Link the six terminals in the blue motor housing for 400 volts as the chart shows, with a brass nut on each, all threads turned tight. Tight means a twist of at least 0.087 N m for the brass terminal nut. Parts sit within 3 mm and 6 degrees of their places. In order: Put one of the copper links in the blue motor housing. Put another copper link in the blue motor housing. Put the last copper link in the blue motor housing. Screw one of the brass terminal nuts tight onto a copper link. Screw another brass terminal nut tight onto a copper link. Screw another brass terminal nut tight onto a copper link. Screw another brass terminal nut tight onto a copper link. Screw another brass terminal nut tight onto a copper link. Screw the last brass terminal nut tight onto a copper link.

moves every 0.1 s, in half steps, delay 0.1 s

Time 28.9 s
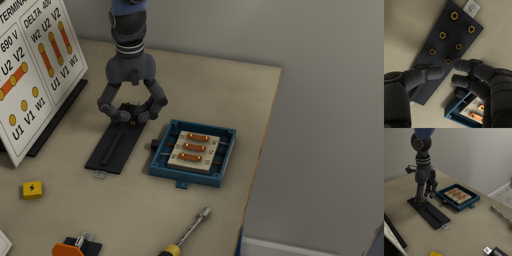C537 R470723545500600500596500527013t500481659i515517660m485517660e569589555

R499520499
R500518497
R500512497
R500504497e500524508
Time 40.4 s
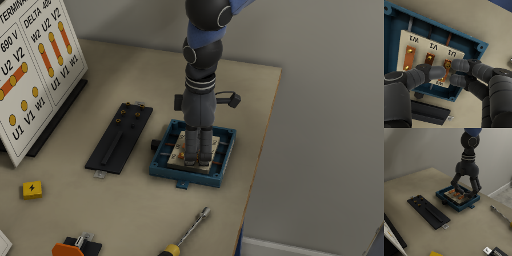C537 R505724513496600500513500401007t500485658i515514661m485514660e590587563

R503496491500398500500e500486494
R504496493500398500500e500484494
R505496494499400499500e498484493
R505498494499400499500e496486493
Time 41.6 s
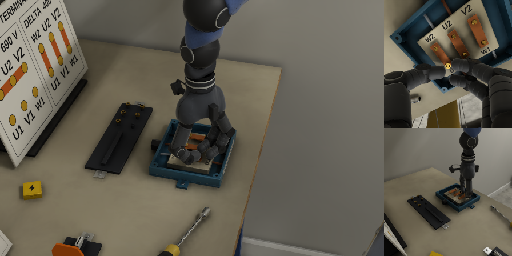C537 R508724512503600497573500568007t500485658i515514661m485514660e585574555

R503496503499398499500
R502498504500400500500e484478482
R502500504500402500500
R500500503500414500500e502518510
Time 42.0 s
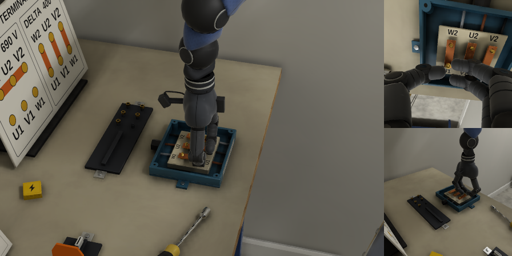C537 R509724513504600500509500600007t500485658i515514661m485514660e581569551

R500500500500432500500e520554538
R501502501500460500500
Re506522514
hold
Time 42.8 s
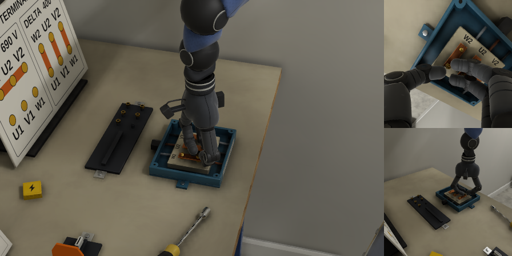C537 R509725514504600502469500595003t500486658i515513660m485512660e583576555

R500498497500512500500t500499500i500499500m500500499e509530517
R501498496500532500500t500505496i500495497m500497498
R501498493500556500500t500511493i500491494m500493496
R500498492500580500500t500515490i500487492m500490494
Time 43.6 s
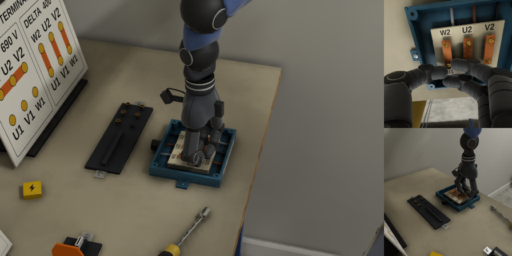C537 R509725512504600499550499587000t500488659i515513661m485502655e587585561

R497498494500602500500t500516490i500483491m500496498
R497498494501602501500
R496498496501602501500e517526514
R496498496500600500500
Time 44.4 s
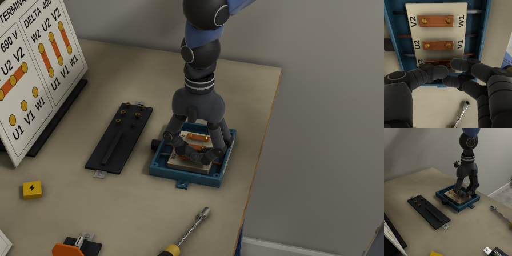C537 R506725512498600496591500459000t500489659i515513662m485501656e592595566

R499500499500598500500
R499500499500598500500e503520506
R499500499500598500500
R500500500500598500500e499498499
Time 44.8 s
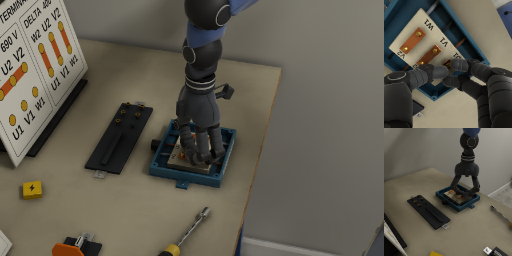C537 R505725513496600499543500410000t500489660i515513662m485501656e593598567

R500500500500594500500
R501500499501594501500e497504500
R501500499501596501500
R501500499500596500500
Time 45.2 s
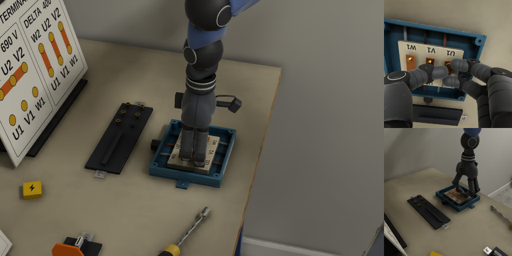C537 R505725514495600501475500403000t500489660i515513662m485501656e593598567

R501500499500596500500e497514503
R503500497500596500500
R503500497501596499500e493512502
R503500497500596500500
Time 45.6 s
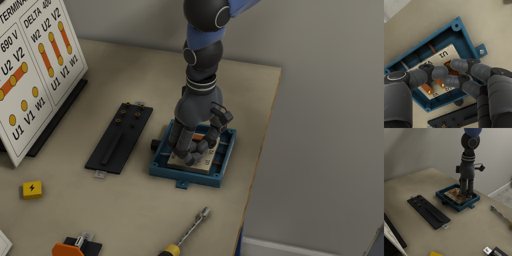C537 R506725515497600503419500442000t500489660i515513662m485501656e592600567

R503500497501598501500t500516489i500482490m500495498e496512502
R504500496501598501500
R503500494501598499500
R503500494500588500500e491490495
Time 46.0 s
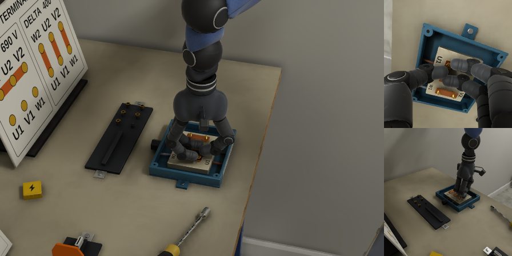C537 R508725515500600505400500508000t500489660i515513662m485501657e591602568

R501500496500576500500e485458483
R500500494503550500500e490462488
R498500496500524500500
R497500497500506500500
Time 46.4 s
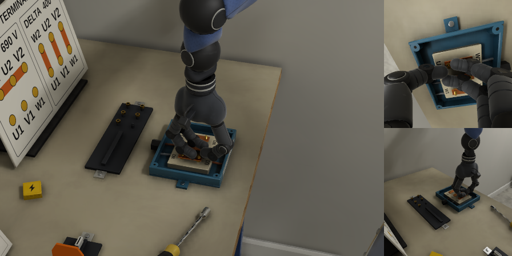C537 R508725515502600504415500552000t500489660i515513662m485500657e589597566

hold
Ri500483490m500496497
R497498497t500508496i500491496m500498499
Rt500499500i500499500m500501500
R496496499500476500500t500498500i500502500m500502500
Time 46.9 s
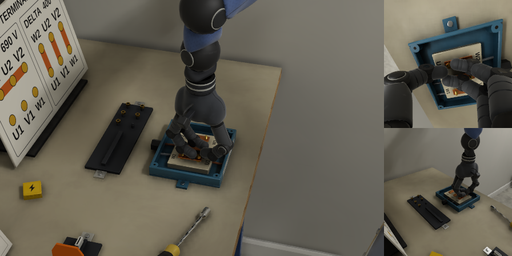C537 R508725515502600504415500553000t500489660i515513662m485500657e589597566

R496494499500440500500t500497500i500504500m500503500e501492499
R496492499500412500500t500496500i500505500m500504500
R494494497500402500500t500497499i500503499m500509501e507482498
R494498497500400500500i500499499m500509502
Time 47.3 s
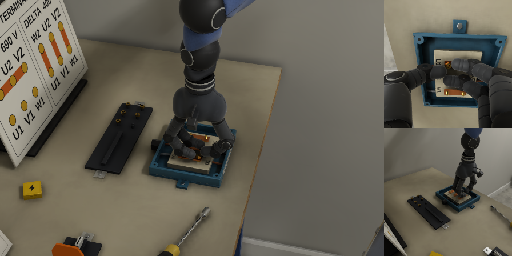C537 R507724515501600505402500520002t500485660i515516662m485503657e589595565

R494498497500398500500t500500499i500498499m500508503e506488497
R494498495500398500500i500498499
R494496495500400500500e508490500
R496496493500402500500e508490500
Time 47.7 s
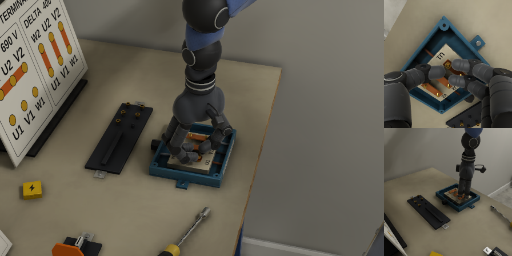C537 R506724515498600504414500449007t500484659i515515661m485512659e590592564

R498496493500400500500e507490498
R498498490499398499500
R500498492499398499500e504492498
R500498492500400500500
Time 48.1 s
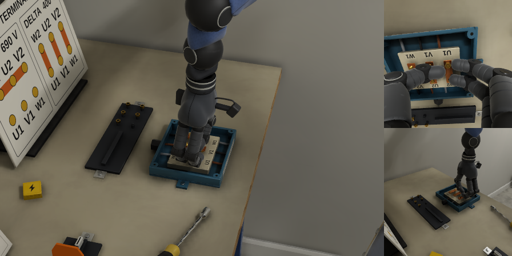C537 R505724514496600502469500405007t500484659i515515660m485513660e590589564

R500496492500402500500e503488497
R503498491500400500500
R503498491500400500500e501486496
R504498493500400500500i500499500e498484493
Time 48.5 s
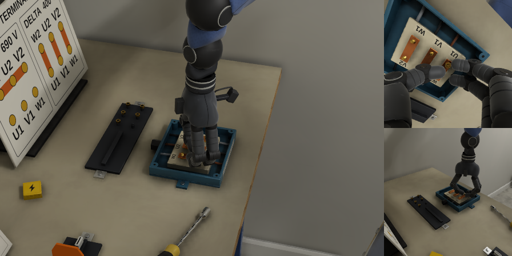C537 R505724513496600499539501408007t500484659i515515660m485513660e590587563

R504496493499400499500e494482492
R505496494499400499500e496484493
R506496497500402500500m500501500e496484493
R506498497500400500500
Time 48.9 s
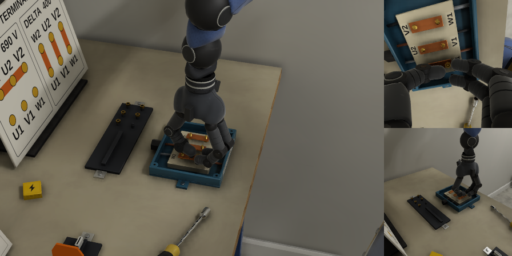C537 R506724511498600496590500457007t500484659i515514660m485513660e589582560

R506498497500398500500e488484489
R507498498499400499500e488480486
R507496501499400499500
R504496501500402500500e487478485
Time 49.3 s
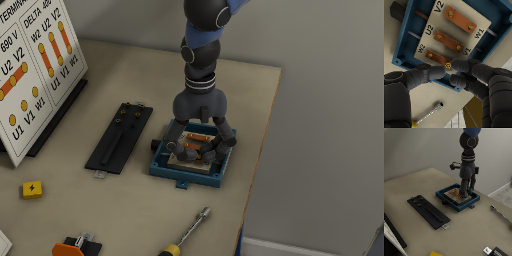C537 R508724511502600496596500528007t500484659i515514660m485514660e586578558

R504498501500402500500
R504498501500400500500e485476483
R503500503500400500500
R503500503500402500500
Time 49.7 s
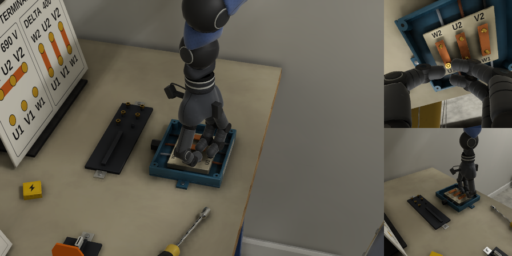C537 R509724512504600498554500584007t500484659i515514660m485514660e583573554

R503502503499416499500e505528518
R501500501499436499500e518556536
R501502501500466500500
hold
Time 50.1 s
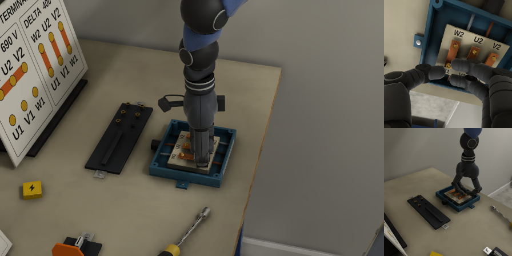C537 R509725513505600500497500600007t500484659i515514660m485514660e584576556

hold
hold
hold
hold
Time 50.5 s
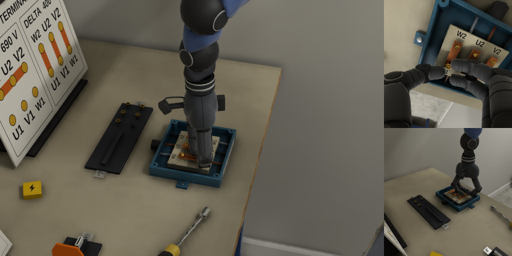C537 R509725513504600501492499600007t500484659i515514660m485514660e584577556

hold
hold
R500498497500502500500t500502500i500498500m500499500e507520512
R500498497500504500500t500505500i500495500m500495500e510530518
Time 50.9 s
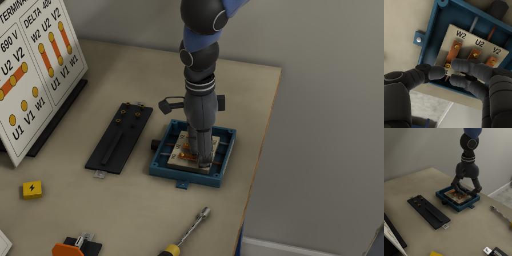C537 R509725514504600501492500600007t500484659i515514660m485514660e584577556

R501498499500506500500t500505500i500495500e512532519
R500498497500512500500t500505500i500495500m500495500e508532515
R500498494500534500500t500501499i500498499m500501500
R500500494500558500500t500506495i500494496m500497498
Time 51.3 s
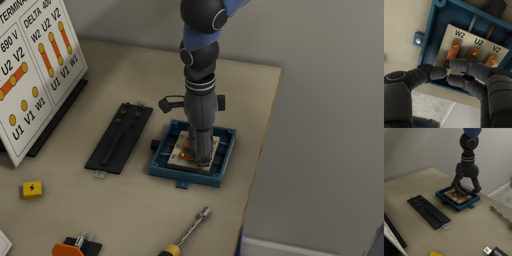C537 R509725513504600500497500600001t500487660i515512661m485509660e586582559

R498498493500580500500
R497498492503594500500t500504498i500496498m500498499e510522512
R497496492503600500500t500503498i500497499e510524512
R496496493500600500500e515524514
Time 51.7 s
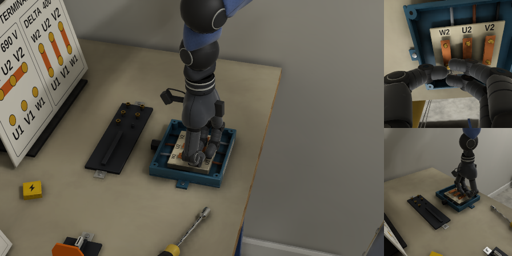C537 R509725513504600498548500588000t500488659i515510660m485507658e588587562

R494498495499602501500e519526515
R494498495501600501500e519524515
R494496497501600501500e516526512
R494496497500600500500
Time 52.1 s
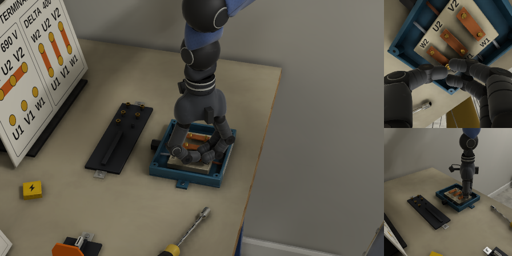C537 R508725512501600496594500533000t500488659i515510660m485507658e590592564

R493496499500600500500
R494496500500600500500e510522510
R494498500501600501500
R494498500501600501500e507518507
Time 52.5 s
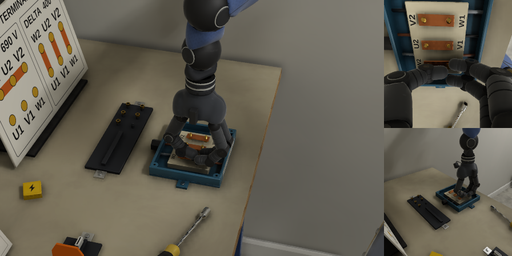C537 R506725512498600496592500462000t500488659i515510661m485507658e592596566

R496496502500596500500
R497496503500594500500e501508501
R499498504500594500500e501496499
R499496504500598500500
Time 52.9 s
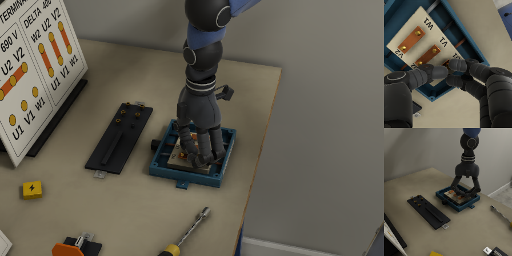C537 R505725513496600498546500411000t500488659i515510660m485507658e593599567

R500496503500600500500e499512501
R502498504503598500500
R502498504503596500500e497512503
R503496503500596500500
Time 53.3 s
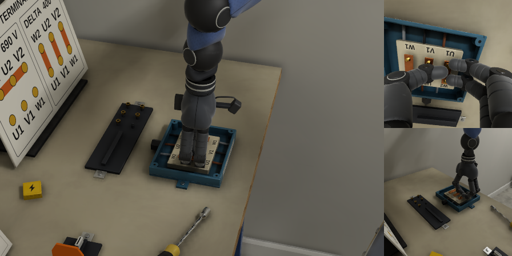C537 R505725514496600501477500403000t500489659i515510660m485507658e592600567

R504496501500596500500e502512504
R506496503500598500500
R506496500501598501500e494512500
R506496500503600500500
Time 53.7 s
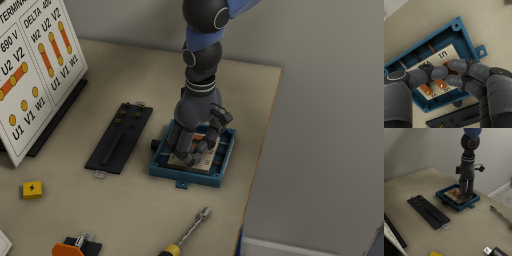C537 R506725515497600503420500440000t500488659i515510660m485507658e592602568

R507496498500600500500e494514500
R506496497500600500500
R506496497500596500500e500500500
R507496496500584500500e493462488
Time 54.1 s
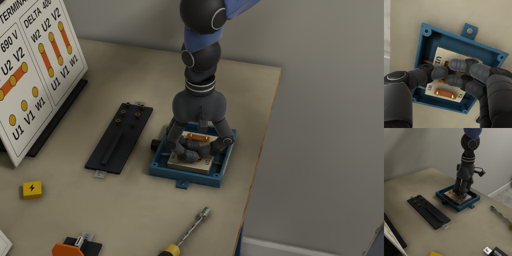C537 R507725515500600504400500509000t500488659i515510660m485507658e591604568

R504496496501564499500e488458486
R503498497501536499500
hold
hold
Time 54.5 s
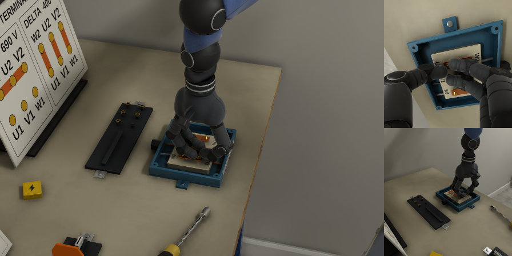C537 R508725515502600504415499552000t500488660i515510661m485507658e589598566

hold
R500496497500494497500t500501499i500499499
R499492499500464497500t500499500i500501500e501490499
R497490500500430497500t500498500i500502500m500502500e501484496
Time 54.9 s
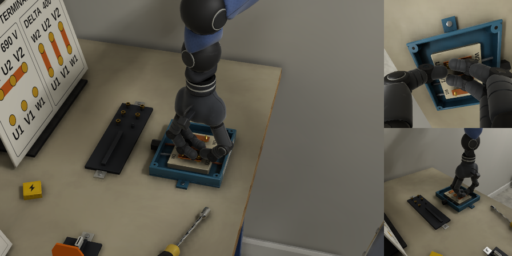C537 R508725515501600504414499552000t500488660i515510661m485507658e590598566

R496490499500408497500t500497499i500503499m500504500e501484496
R494492497499402499500t500496500i500503499m500504500e503490497
R493494496499400499500t500497500e506490500
R494498497500402500500t500499500m500502501e504494498
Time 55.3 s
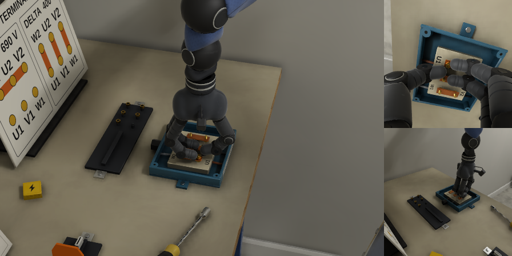C537 R507724515500600505400500495004t500485659i515513661m485510658e590595565

R496498496500404500500i500500499m500502501
R496498493500404500500m500502501e510490501
R496498493500402500500t500501499m500502501e507488498
R497496492500402500500e507490498
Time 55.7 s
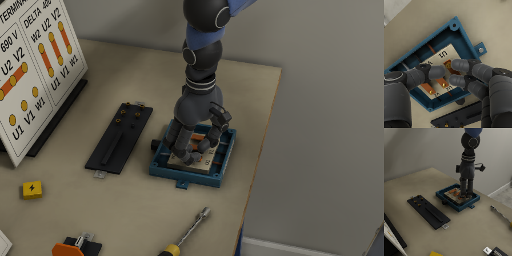C537 R506724515497600504427500432007t500484659i515514660m485513659e590592565

R500498492499402499500e507494501
R500498492499402499500
R500498492500404500500e504490498
R500498492500404500500
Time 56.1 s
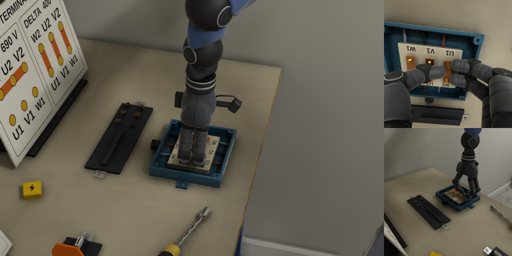C537 R505724514496600501489500401007t500485659i515514660m485514660e591590564

R503496491500400500500e506484497
R503496491500400500500e501486496
R504496493500398500500e500486494
R504496493499398499500e497486494
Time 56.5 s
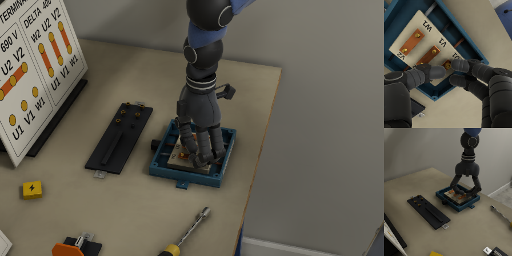C537 R506724512496600498556501417007t500485659i515514660m485514660e591586563

R505498494499398499500e496484493
R507498496500400500500e494484492
R506498497500400500500e491484492
R506496497500400500500
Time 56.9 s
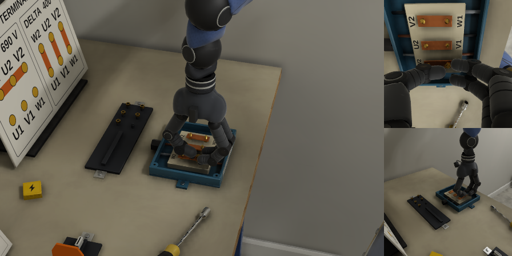C537 R507724512499600496597500476007t500485659i515514660m485514660e589582560

R504496498500398500500e487482488
R507498501500398500500e487476485
R507498501499400499500
R504496501499398499500e485478483
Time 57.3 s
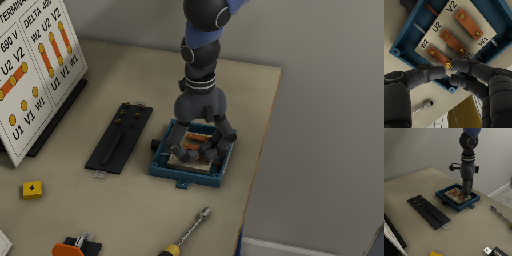C537 R508724512502600497588500547007t500485659i515514660m485514660e586577557

R503498503500400500500
R504498504500400500500e485480483
R503498503500398500500
R500500503500402500500
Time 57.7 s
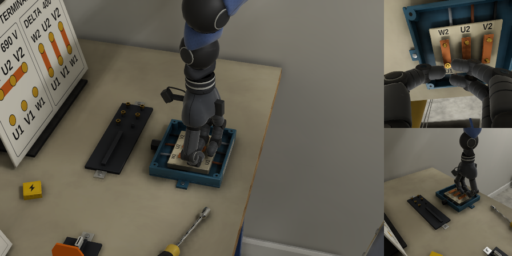C537 R509724513504600499534500594007t500485659i515514660m485514660e583572554

R500504503500414500500e500520511
R499502501500432500500e515552533
R501502501500460500500
Re509522514
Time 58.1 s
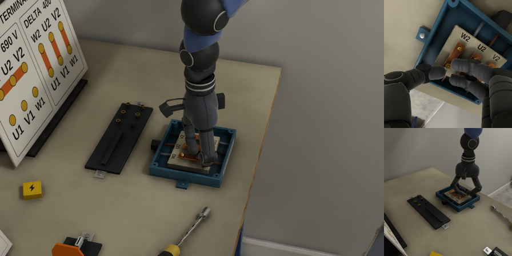C537 R509725514504600502473499596007t500485659i515514660m485514660e583575555

hold
hold
R498498496500502500500t500504500i500496500m500497501e503516508
R500498497500504500500t500505500i500495500m500496501e508526515
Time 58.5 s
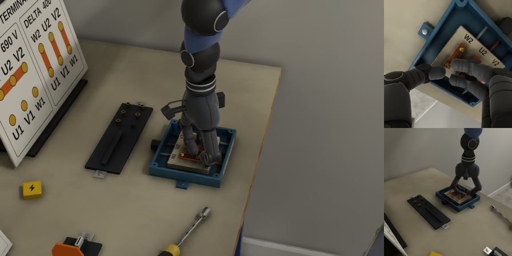C537 R509725514504600502466499594007t500485659i515514660m485513660e584577556

R500498497500508500500i500495500m500495500e509530517
R500498497500514500500t500500499i500499500m500498500e508532515
R501498496500534500500t500505496i500495497m500497498
R500498494500556500500t500511492i500491494m500493495
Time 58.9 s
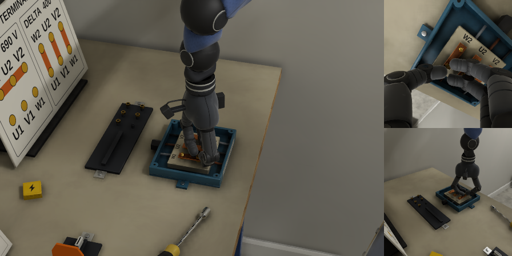C537 R509725514504600502472500596001t500487659i515512661m485509660e585582559

R500498492500578500500t500515490i500488492m500490493
R498496493500594500500m500492495e510524512
R497496494501602501500t500515490i500486492m500494497
R497498494503602500500
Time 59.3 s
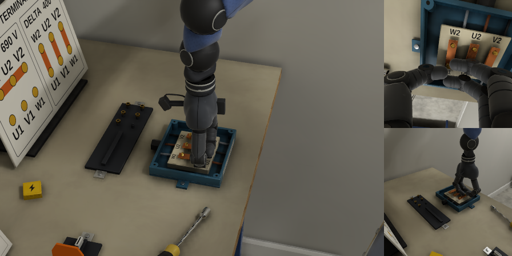C537 R509725513504600499524500597000t500488658i515512660m485502655e587586562

R497498494500604500500t500516490i500485492e513530512
R496498496500602500500
R497498497500602500500e519526515
R496498499500604500500
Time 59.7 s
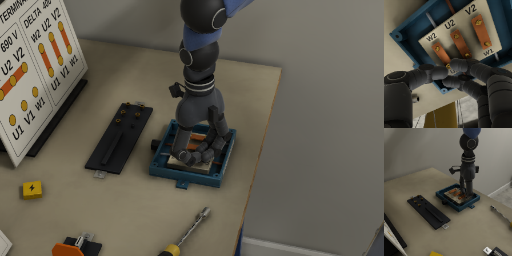C537 R508725511502600497582500557000t500489659i515512661m485502656e589591564

R496500499500604500500e516524512
R497500500501602501500
R497500500500598500500
R497500500500600500500e509524508
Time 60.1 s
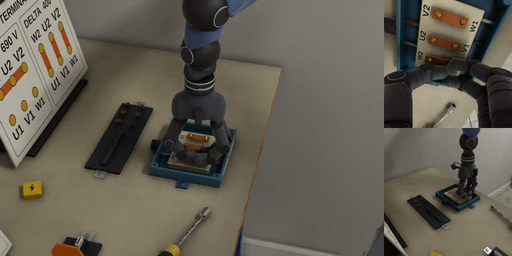C537 R506725511499600496599501487000t500489659i515512661m485502656e592595566

R499500501501600499500
R500500500501600499500
R500500500500598500500e506502503
R501500501500596500500
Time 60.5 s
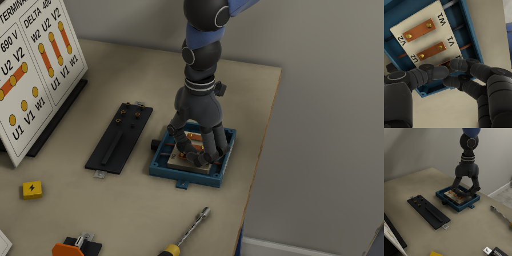C537 R505725512497600498567501426000t500489659i515512661m485502656e593600568

R501500501500594500500e500504500
R503500500500596500500
R503500500500598500500
R503500500500598500500e499516504
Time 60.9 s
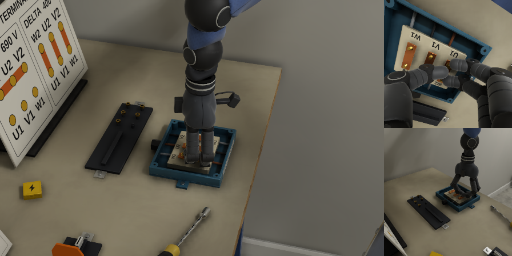C537 R505725514495600500504501400000t500489659i515512661m485502656e593599567

R504500498500598500500
R504500498500600500500e496512502
R504500498500598500500i500484490
R504500498500598500500
